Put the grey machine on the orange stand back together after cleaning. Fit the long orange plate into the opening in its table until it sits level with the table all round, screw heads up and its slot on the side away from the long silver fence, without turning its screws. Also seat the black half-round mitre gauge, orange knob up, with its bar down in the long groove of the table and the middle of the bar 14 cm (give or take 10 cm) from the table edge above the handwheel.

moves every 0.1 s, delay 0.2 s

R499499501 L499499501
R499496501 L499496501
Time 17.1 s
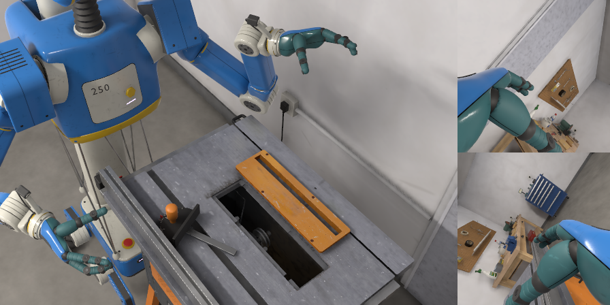C547 R435732403598488514516522404096t515488623i521606624m504606625e328774468 L556675482537496407410524463096t515512623i521394624m504394625e524760550

R499491501e500493500 L499491501e500492500
R500483501e501484500 L500483501e500484501
R500476501e501477500 L500476502e499477500
R500470501e501475497 L499470502e502473497
R499470501e501476497 L499470502e502473497
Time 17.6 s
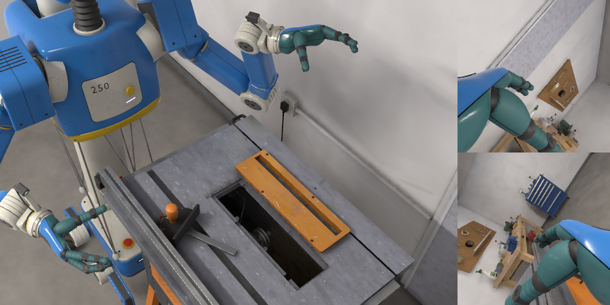C547 R435728403598488514516522404096t515488623i521606624m504606625e329769468 L556671482537496407410524463096t515512623i521394624m504394625e525755550

R499473501e501476498 L499473501e501475499
R500475501e501477499 L500475501e500477500
R500475501e501477500 L499476501e500477500
R500475501e500477499 L499475501e500477500
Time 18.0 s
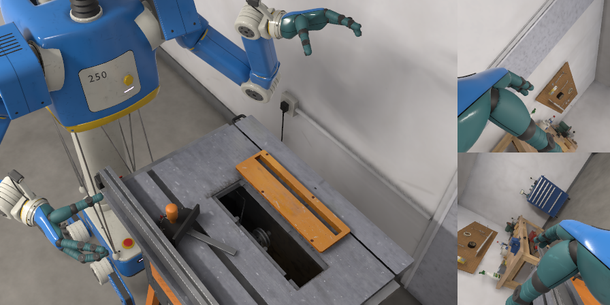C547 R435718403598488514516523404096t515488623i521606624m504606625e329759468 L556660482537496407410524463096t515512623i521394624m504394625e525744549

R499476501e500477500 L499476501e499478500
R499476501e500477500 L500475501e500477500
R499477501e500477501 L500476501e499478501
R500481501e499477503 L499481502e497482504
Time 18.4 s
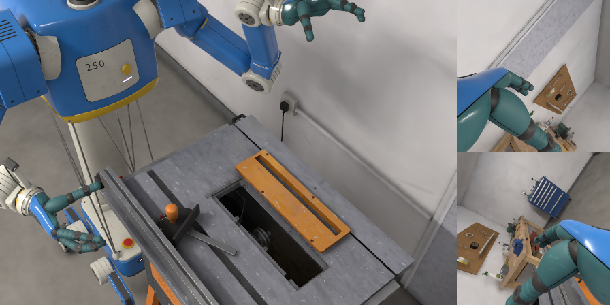C547 R435708403598488514516523404096t515488623i521606624m504606625e329750467 L556651482537496407410524463096t515512623i521394624m504394625e525735549

R500488501e499484503 L499489502e496489504
hold
hold
hold
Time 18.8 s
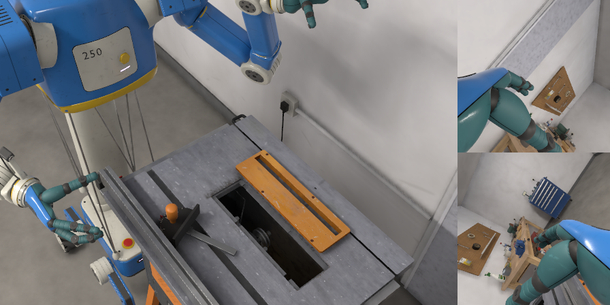C547 R435702403598488514516522404096t515488623i521606624m504606625e329744469 L555645482537496407410524463096t515512623i521394624m504394625e524730550

hold
hold
L497497499504502497500t500494501i500506501m500507500
L494497495510505493500t500489501i500512501m500512500
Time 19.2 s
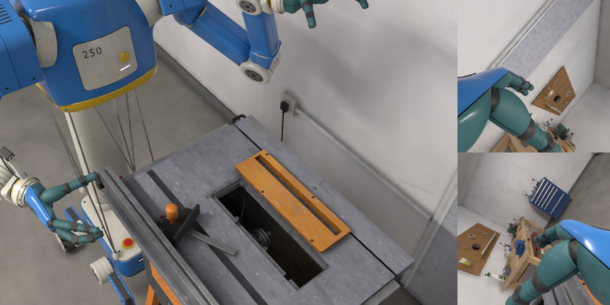C547 R435703403598488514516523404096t515488623i521606624m504606625e329744468 L556646482537496407410524463096t515512623i521394624m504394625e524730550

L491499491516509489500t500487501i500513501m500512500
L490501488520511486500t500496501i500502500m500501500
L489503486522512484500t500482501i500510501m500505500e515480531
L489505485522512483500t500494500i500503500m500502500e515477532
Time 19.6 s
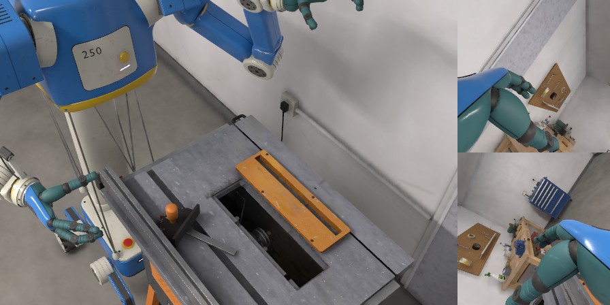C547 R435702403598488514516523404096t515488623i521606624m504606625e329744468 L553646479530506405411537475078t515500625i521407626m504406625e528726556

L489508485522513483500t501481499i500512500m500508500
L488511486521513483500t500506499i500498499m500502500
L488513487521514482500
L488514487520514481500
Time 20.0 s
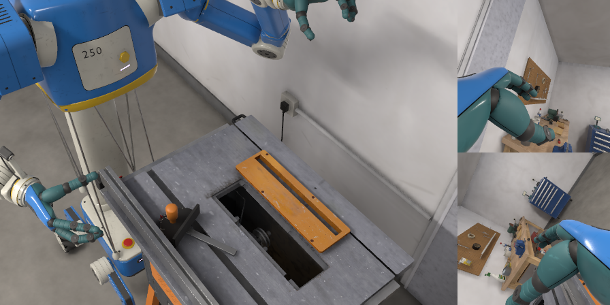C547 R435702403598488514516523404096t515488623i521606624m504606625e329744468 L549650473518529406420560503058t516486625i521415626m504410625e533717568

L488516487520515481500
L488519488519515481500
L488521489518515481500
L487523489518516481500
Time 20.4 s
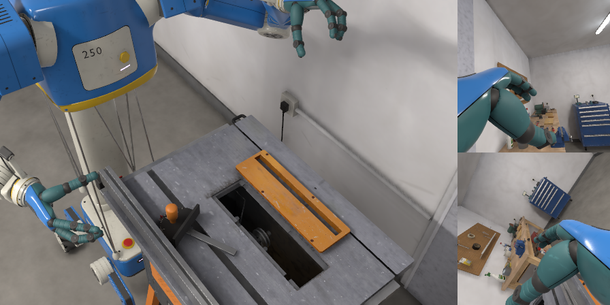C547 R435702403598488514516522404096t515488623i521606624m504606625e329744468 L544657468511551415441572535071t515496625i521410625m504410625e536707578

L487525489517517480500
L487526490517517480500
L488528491515517481500
L489530492515518481500
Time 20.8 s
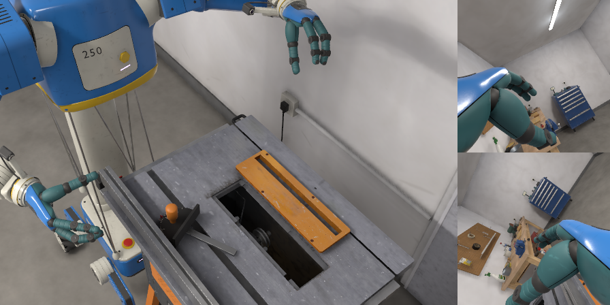C547 R435702403598488514516522404096t515488623i521606624m504606625e329744468 L539667463510567426471573562071t515496625i521410625m504410625e537696584

L489534493514519481500
L489537493513520480500
L489542494512521480500
L491546495511522481500
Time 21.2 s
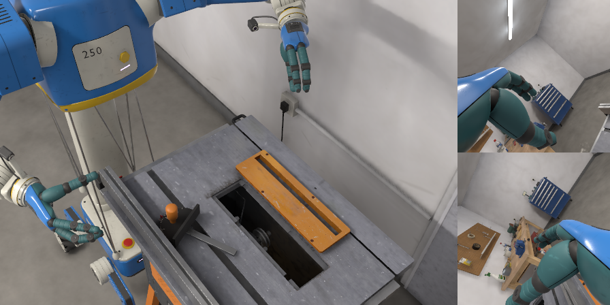C547 R435702403598488514516522404096t515488623i521606624m504606625e329744468 L535681461512578438506561579071t515496625i521410625m504410625e538690585

L492552496510522481500
L493557496509522481500
L494560498507521482500
L496561499505519483500
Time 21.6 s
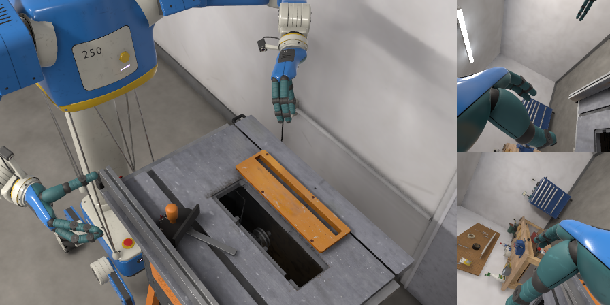C547 R435702403598488514516523404096t515488623i521606624m504606625e329744468 L532700459516583446542544579071t515496625i521410625m504410625e539695581

L499560501503516485500
L501561502502513485500
L503561503501511486500
L505560503500508485500
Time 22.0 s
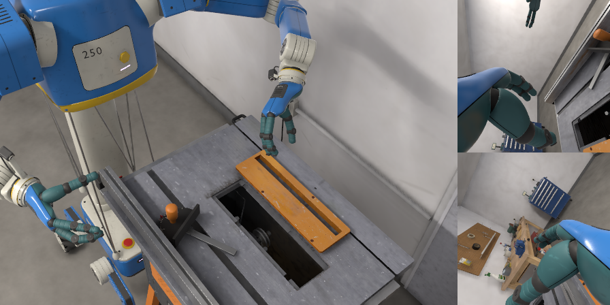C547 R435702403598488514516523404096t515488623i521606624m504606625e329744468 L532724458521582447568527568071t515496625i521410625m504410625e536706579

L507558504499506485500
L507555505499504485500
L507543505499502488500
L505530504500500491500
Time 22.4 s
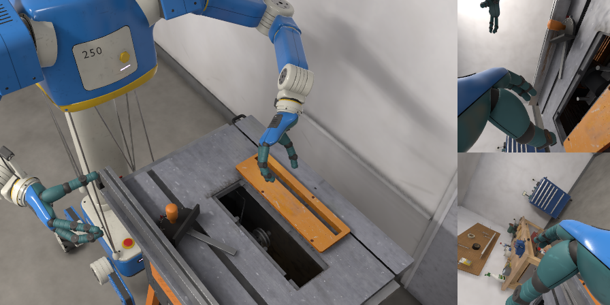C547 R435702403598488514516523404096t515488623i521606624m504606625e329744468 L534747459531577444579513560071t515496625i521410625m504410625e532715580

L503514503
L501504502500500498500
L499499501
hold
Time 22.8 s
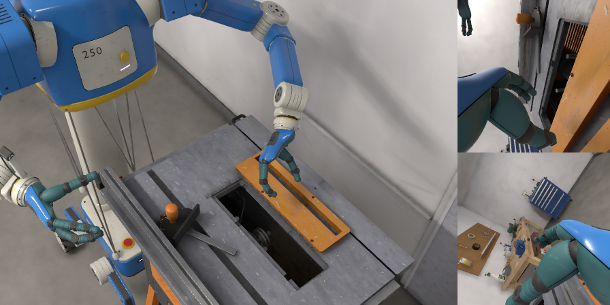C547 R435702403598488514516522404096t515488623i521606624m504606625e329744468 L537758460538573443580505560071t515496625i521410625m504410625e531718581

hold
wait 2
L499497501
hold
hold
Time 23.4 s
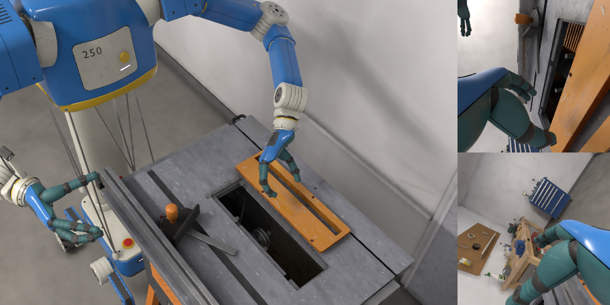C547 R435702403598488514516522404096t515488623i521606624m504606625e329744468 L537758460538573443580504559071t515496625i521410625m504410625e531718581

L499498501
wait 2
L501508500
L502519500
R499499501 L502529499
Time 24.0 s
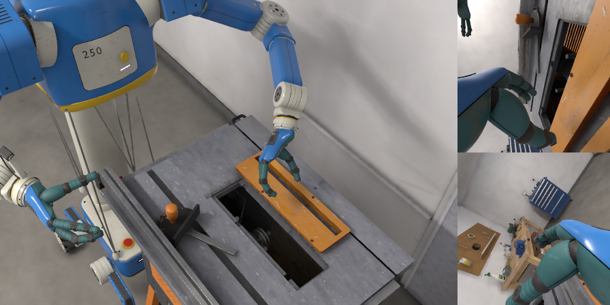C547 R435702403598488514516522404096t515488623i521606624m504606625e329744468 L537759460538573443580504559071t515496625i521410625m504410625e531718581

L502531499
L501528500
L500521501
L500511501
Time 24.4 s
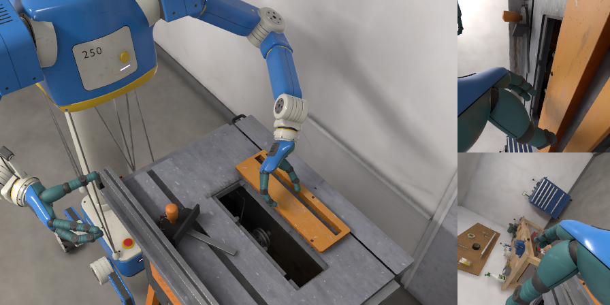C547 R435702403598488514516523404096t515488623i521606624m504606625e329744468 L538770460538573443580504559071t515496625i521410625m504410625e528724579

hold
hold
hold
Lt500499500i500503500m500502500
Lt500492500i500507500m500508500
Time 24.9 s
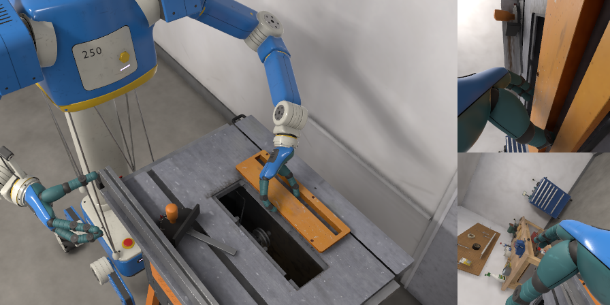C547 R435702403598488514516523404096t515488623i521606624m504606625e328744468 L538774460538573443580504559071t515496625i521410625m504410625e527725579

Lt501488500i500508500m500504500
Lt501473497i500517499m500509499
Lt503461491i499526496m500513498
Lt503461490i499528495m500512498
Lt503461489i499532494m500514497
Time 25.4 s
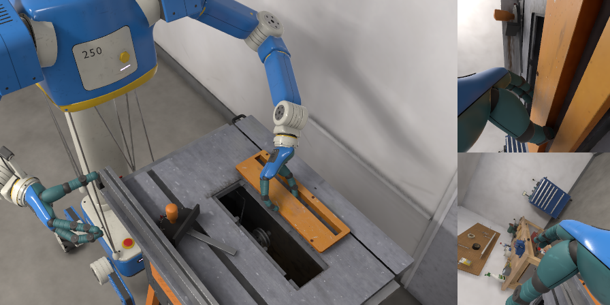C547 R435702403598488514516523404096t515488623i521606624m504606625e328744468 L538774460538573443580504559055t515487625i521415625m504418625e527725579

Lt503464490i499529494m500513497
Lt503468492i499526496m500512498
Lt502473494i499522497m500509498
L499495500t501481497i500517498m500506499e503496500
L498486500t501485498i500514499m500505499e505492500
L495479495t501487498i500512499m500504499e507491497
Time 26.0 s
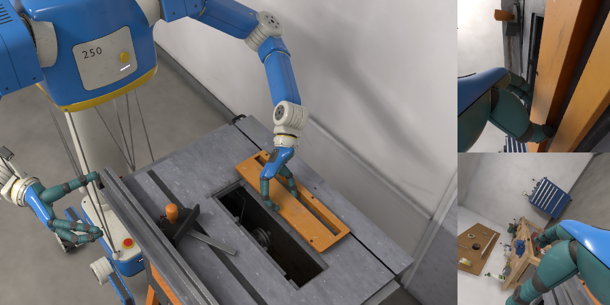C547 R435702403598488514516522404096t515488623i521606624m504606625e328744468 L538774460538573443580504559055t515487624i521416625m504419625e527725579

L486478483499500500500m500503499
L477484470499500501500t500484499i499514499m501504500
L470490461498500502500t500478497i499518498m501505499
L469495459498500504500t501475496i499520498m500506499
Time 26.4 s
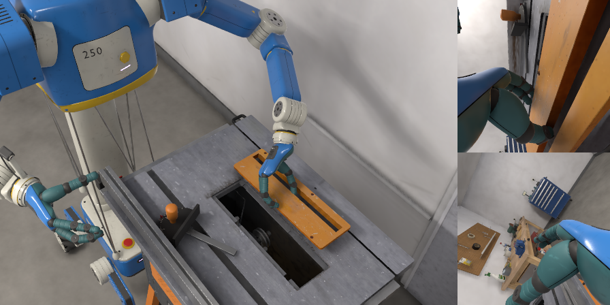C547 R435702404598488514516522404096t515488623i521606624m504606625e329744468 L535768456538573443580505559055t516488624i522416625m504419625e529724575

L469499461498500505500t501474496
L474501468497500505500m500506499
L484505481497501505500
L493506493497501505500i499519497
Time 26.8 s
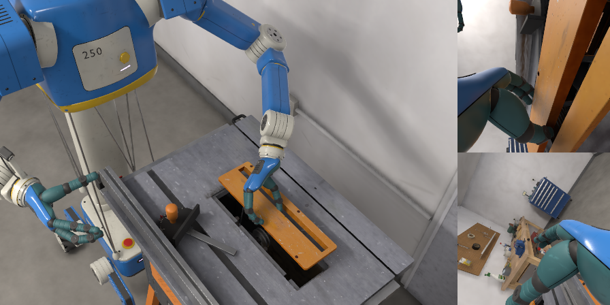C547 R435702403598488514516523404096t515488623i521606624m504606625e329744468 L523767440534574441580511559055t516488624i521417626m504420625e526729561

L499504500498500503500
hold
hold
hold
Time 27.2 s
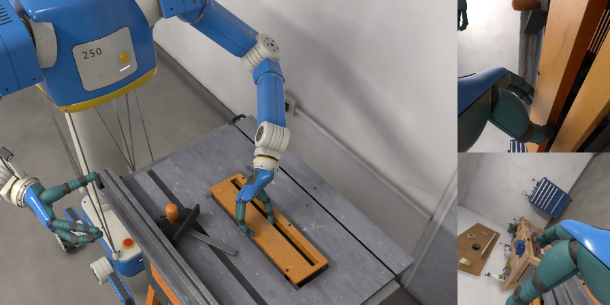C547 R435702403598488514516523404096t515488623i521606624m504606625e329744468 L520769436530573439579517559055t516488625i521417625m504420625e525731560

L500500501501500501500t501476496i499518498
L501503501503501502500
L501506501
L501507501
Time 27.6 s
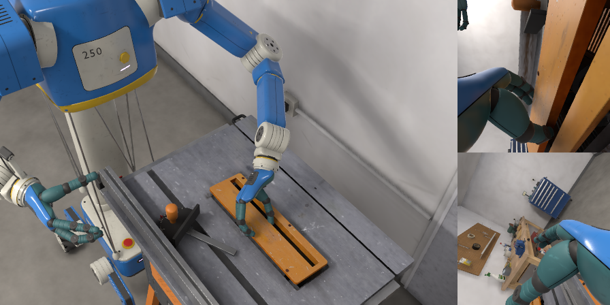C547 R435702403598488514516523404096t515488623i521606624m504606625e328744468 L521770436529574439579517559055t516488624i521417625m504420625e525731559

L502506500
L503503498499499500500
L503503499498499499500
L502504502497499498500
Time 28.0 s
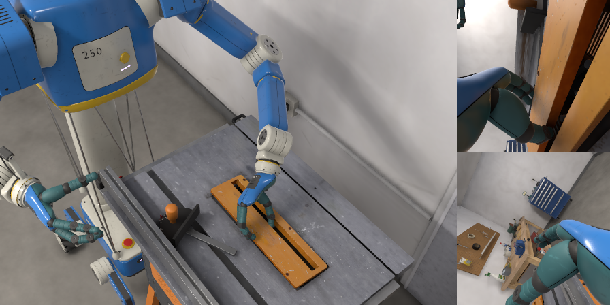C547 R435702403598488514516523404096t515488623i521606624m504606625e329744468 L521773436528575440579517558055t516488624i521417626m504420625e524732558

L502504504
L502502505
L501500504500500499500
L501499503500500498500
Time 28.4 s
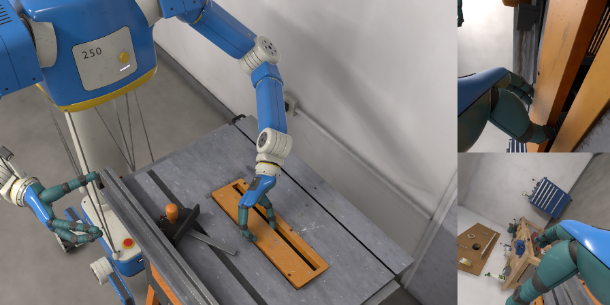C547 R435702403598488514516523404096t515488623i521606624m504606625e329744468 L522775436529573439579517559055t516488624i521417626m504419625e523733560

hold
hold
Lt500483498i500514499m500505499
Lt500494500i500505500m500502500
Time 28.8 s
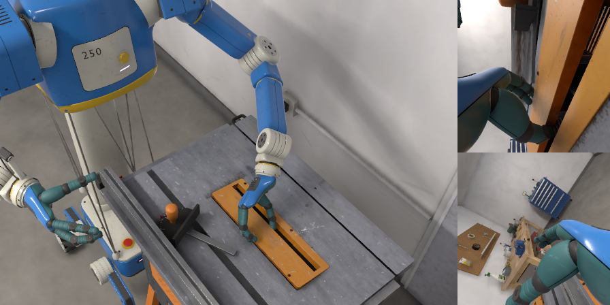C547 R435703403598488514516523404096t515488623i521606624m504606625e328744468 L522775436530573438579516559055t515488624i521416626m504419625e523733560

Lt500501500i500499500m500499500
Lt500503500i500497500m500497500
L500499502t500505500i500496500m500495500
Lt500508500i500494500m500493500
Lt500506500i500498500
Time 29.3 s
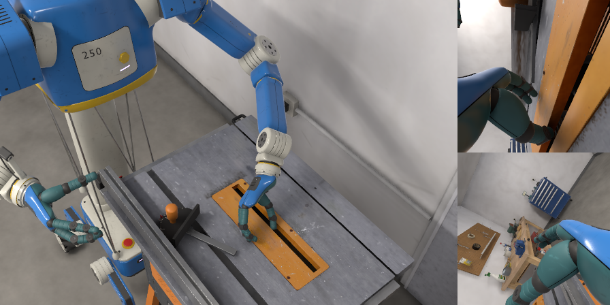C547 R435702403598488514516523404096t515488623i521606624m504606625e329744468 L523775437531573438579516559061t515491625i521412626m504416626e524733560

Lt500503500
hold
hold
hold
hold
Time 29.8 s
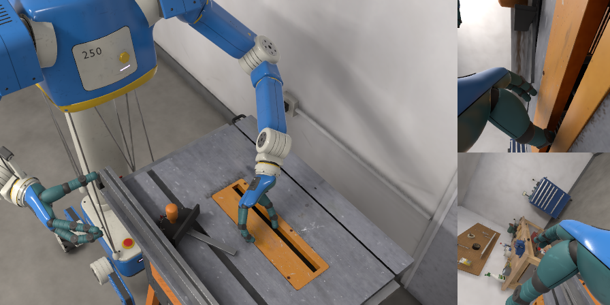C547 R435702403598488514516523404096t515488623i521606624m504606625e329744468 L522775437531573439579516559069t515495625i521410626m504411626e523733560

hold
L501499502
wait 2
L500499501
Lt500502499
L500497501t500503499
L500487501
L498474501
L491461502501499502500
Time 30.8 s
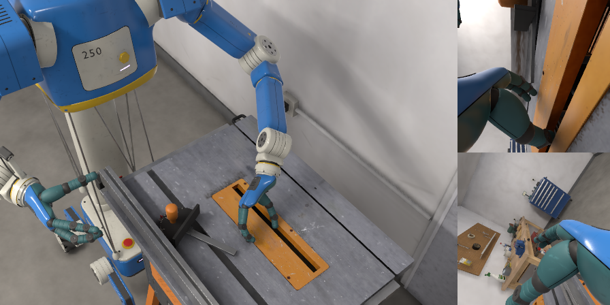C547 R435702403598488514516523404096t515488623i521606624m504606625e329744468 L522775437531573439579516559069t515495624i521410626m504411626e524732560

L484454504504498506500t500500501
L479458504509495512500t500499501
L479469504513492518500
L478477503516488521500
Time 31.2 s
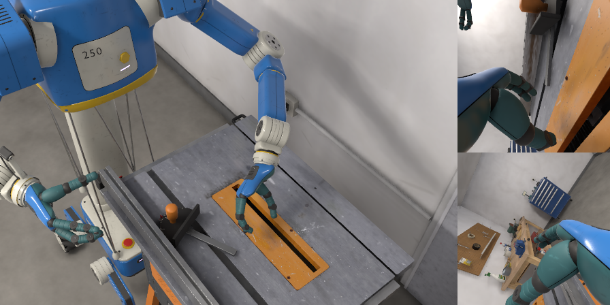C547 R435702403598488514516522404096t515488623i521606624m504606625e329744468 L519761438528576442577518561071t515497624i521410626m504411626e528728560

L478481503516486522500
L477483504516485520500
L478485505516484519500
L477486505516482518500
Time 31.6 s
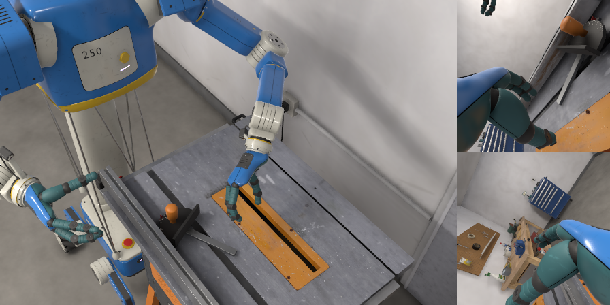C547 R435702403598488514516523404096t515488623i521606624m504606625e329744468 L510753439513592462561523576070t515496625i521410626m504411626e528726554

L477488505515480518500
L477490505514478517500
L478491505512477516500
L479493504511476515500
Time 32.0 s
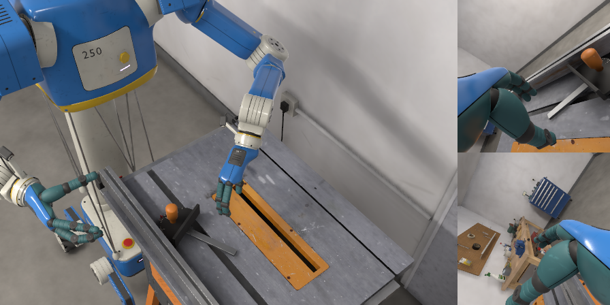C547 R435702403598488514516523404096t515488623i521606624m504606625e329744468 L500749442496599483535517592070t515496625i521410626m504411626e527727549

L479494505510476514500
L479496505508475513500
L480497505507474513500
L481499504505474513500
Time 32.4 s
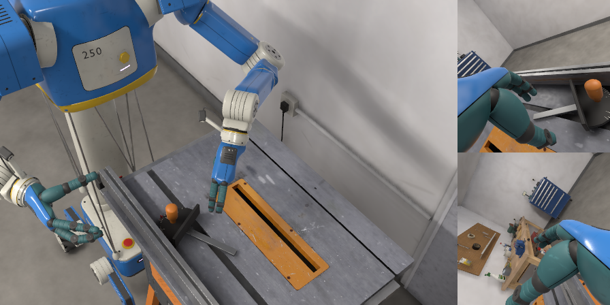C547 R435702403598488514516523404096t515488623i521606624m504606625e329744468 L492746444481598494502506600070t515496625i521410626m504411626e524730545

L482500504504473513500
L483502504502473513500
L484503505501473513500
L486503504499473513500
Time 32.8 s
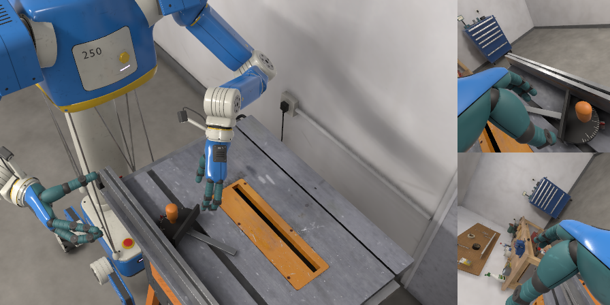C547 R435702403598488514516523404096t515488623i521606624m504606625e329744468 L484746445466594491466497594070t515496625i521410626m504411626e517737544

L487504504498473513500
L488506504497473513500
L489507504496474513500
L490507504494475513500
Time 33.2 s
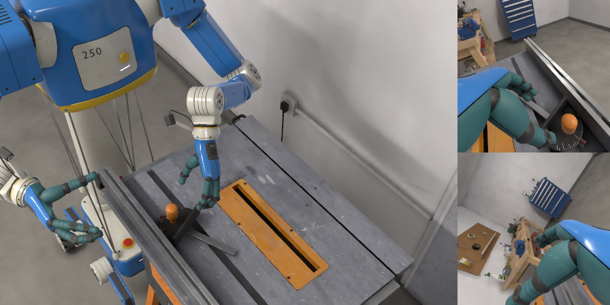C547 R435702403598488514516523404096t515488623i521606624m504606625e329744468 L478748445456587476436489576070t515496625i521410626m504411626e507746546

L492507504493477512500
L494505503494482510500
L496504502496487507500
hold
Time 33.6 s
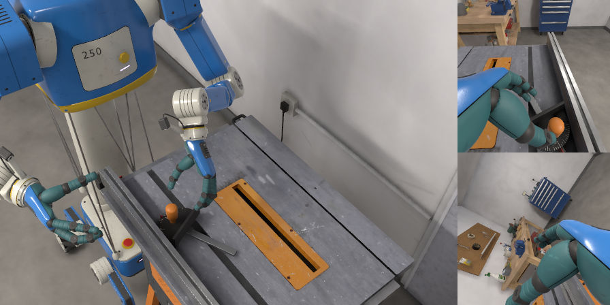C547 R435702403598488514516523404096t515488623i521606624m504606625e329744468 L474751446454576454417482553070t515496625i521410626m504411626e494754551

L500500501499498501500
hold
hold
hold
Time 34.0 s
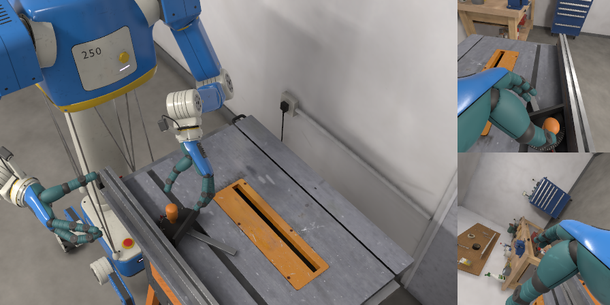C547 R435702403598488514516523404096t515488623i521606624m504606625e329744468 L474751445454573449414479547070t515496625i521410626m504411626e492755552

L498509500
L496520498
L493530495500499500500
L492531493
